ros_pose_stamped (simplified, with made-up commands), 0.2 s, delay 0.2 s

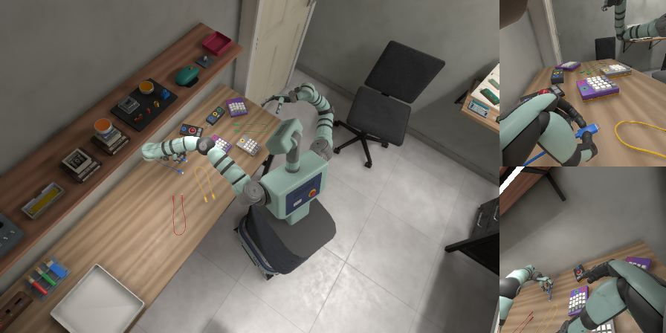R 440 -98 303, -27 92 -28, 94 18 -30, 81, tips 13 -10 103, 18 89 104, 3 90 105. L 528 367 64, -55 -31 -78, -50 87 0, 3, tips 15 -28 91, 15 -48 92, 6 -38 53. Base. Camera -217 670 1533, 31 -35 -88, -57 -81 12
right_pose: {position: {x: 0.4395, y: -0.0981, z: 0.3030}, orientation: {x: -0.577, y: -0.556, z: -0.278, w: 0.530}}
right_gripper: {position: 0.0806}
right_thumb: {thumb_x: 0.0126, thumb_y: -0.0103, thumb_z: 0.1033}
right_index: {index_x: 0.0178, index_y: 0.0890, index_z: 0.1043}
right_middle: {middle_x: 0.0034, middle_y: 0.0896, middle_z: 0.1053}
left_pose: {position: {x: 0.5282, y: 0.3675, z: 0.0639}, orientation: {x: 0.242, y: -0.911, z: 0.085, w: 0.324}}
left_gripper: {position: 0.0028}
left_thumb: {thumb_x: 0.0150, thumb_y: -0.0275, thumb_z: 0.0906}
left_index: {index_x: 0.0152, index_y: -0.0481, index_z: 0.0921}
left_middle: {middle_x: 0.0055, middle_y: -0.0378, middle_z: 0.0526}
base: {forward: 0.0000, left: 0.0000, turn_left: 0.000}

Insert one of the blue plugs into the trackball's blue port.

right_pose: {position: {x: 0.4391, y: -0.0985, z: 0.3027}, orientation: {x: -0.577, y: -0.557, z: -0.278, w: 0.529}}
left_pose: {position: {x: 0.5272, y: 0.3660, z: 0.1334}, orientation: {x: 0.241, y: -0.911, z: 0.084, w: 0.324}}
left_gripper: {position: 0.0000}
left_thumb: {thumb_x: 0.0167, thumb_y: -0.0397, thumb_z: 0.0843}
left_index: {index_x: 0.0178, index_y: -0.0370, index_z: 0.0851}
left_middle: {middle_x: 0.0055, middle_y: -0.0379, middle_z: 0.0525}
